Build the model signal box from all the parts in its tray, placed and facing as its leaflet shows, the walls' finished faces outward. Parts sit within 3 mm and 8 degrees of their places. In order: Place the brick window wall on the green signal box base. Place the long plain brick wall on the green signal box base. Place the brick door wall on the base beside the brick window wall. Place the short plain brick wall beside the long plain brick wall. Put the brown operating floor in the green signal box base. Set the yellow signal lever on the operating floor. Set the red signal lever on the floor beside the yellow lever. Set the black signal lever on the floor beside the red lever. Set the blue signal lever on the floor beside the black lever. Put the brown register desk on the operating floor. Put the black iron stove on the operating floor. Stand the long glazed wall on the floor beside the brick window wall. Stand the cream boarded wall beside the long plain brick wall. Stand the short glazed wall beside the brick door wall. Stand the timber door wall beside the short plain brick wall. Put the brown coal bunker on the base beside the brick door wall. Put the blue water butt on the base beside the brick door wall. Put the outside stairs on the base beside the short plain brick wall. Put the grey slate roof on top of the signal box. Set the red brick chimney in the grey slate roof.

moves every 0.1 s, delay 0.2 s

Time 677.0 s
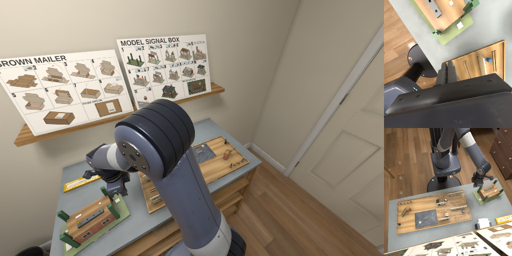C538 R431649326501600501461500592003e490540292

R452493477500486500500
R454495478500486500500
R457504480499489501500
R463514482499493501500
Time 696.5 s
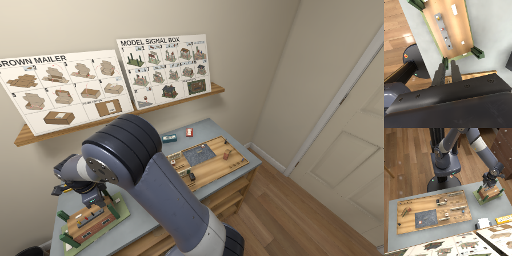C538 R415654320501600500443500582016e476547292

R549506523500513500500
R549505522501513500500
R550505523501513499500
R550505523500514499500
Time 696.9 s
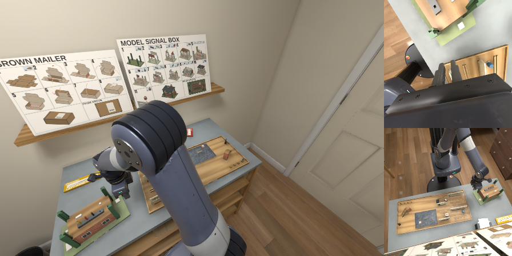C538 R436656330500600500460500592016e487542295

R550506523500515500500
R550505523500515500500
R549505523500515499500
R549506524501515499500
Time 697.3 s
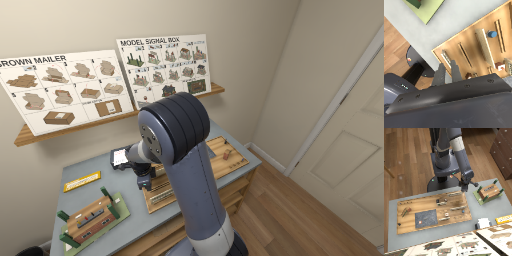C538 R457659340500600500480500598016e497539298

R549506524501516500500
R549505523500516500500
R549505523500516499500
R549506524500516499500
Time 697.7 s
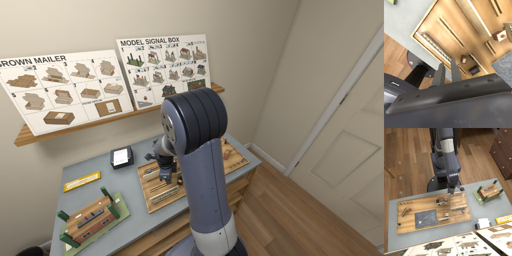C538 R479662350499600500504500600016e504538302

R548506524500516499500
R549506524501516499500
R550506524501516499500
R550506525500516500500
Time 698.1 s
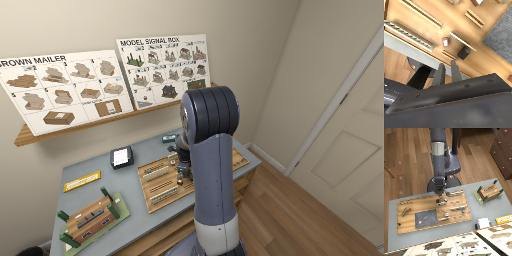C538 R500664360500600499527501596016e512540308

R549506525500516500500
R549506525501516499500
R549506524501515499500
R550506524500515499500
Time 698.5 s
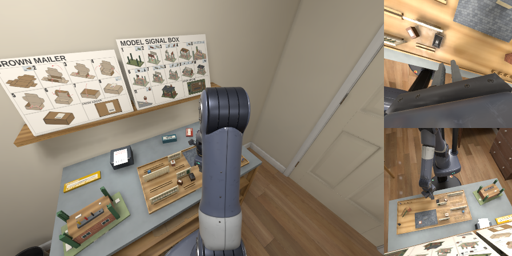C538 R521667370499600500549501587016e520543315

R548506524500515499500
R549506525500514499500
R549506524500514500500
R549506524501513500500
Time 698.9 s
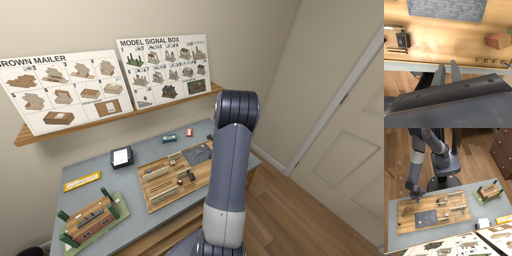C538 R542670380500600500567500574016e530548323

R549506524501512499500
R549506523500512499500
R548506523500511500500
R545505522500509500500
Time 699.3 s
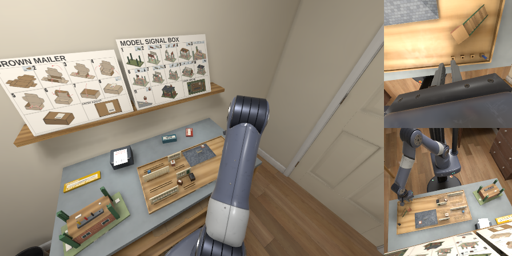C538 R564672390500600500580500560016e541555331

R541505520500508499500
R531504515501506499500
R519502509501504499500
R509500504
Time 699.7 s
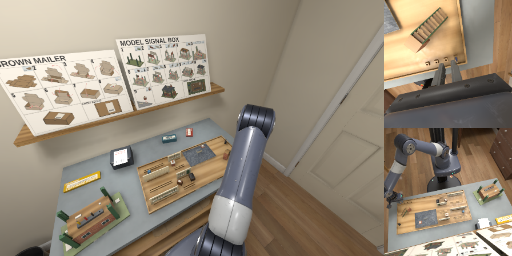C538 R583675399500600499588501548016e551566337

R503499502
R500499500500500500500
hold
R500500499
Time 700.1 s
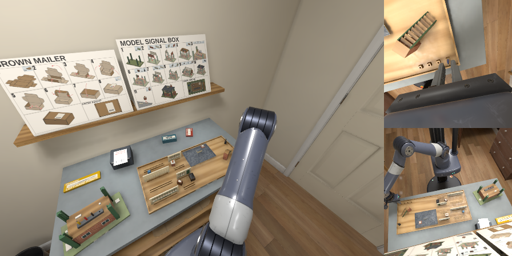C538 R587675401500600500589500546016e554569339

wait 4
R499499499
R498499499
hold
hold
hold
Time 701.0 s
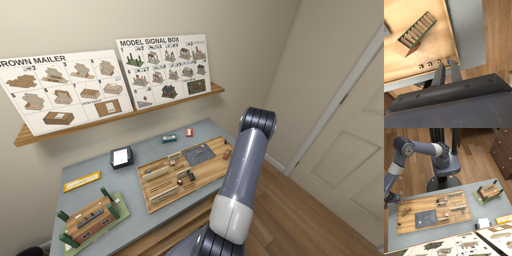C538 R586675401500600500589500546016e554569339

R500504498
R500509497
R500515498
R500518499501499500500
R500516499
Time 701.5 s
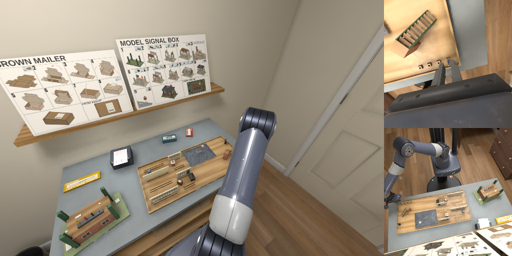C538 R586677400500600500589500546016e554570339

R499511499
R499505500
hold
hold
